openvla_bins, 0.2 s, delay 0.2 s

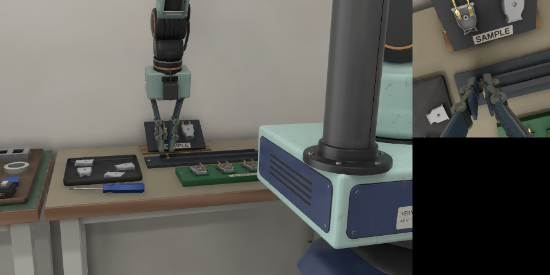R -95 12 1085, -6 89 44, 97 -5 23, 11. Base. Camera 1179, 1 -97 -25

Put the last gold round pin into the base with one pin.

128 129 128 128 128 128 20 128 128 128
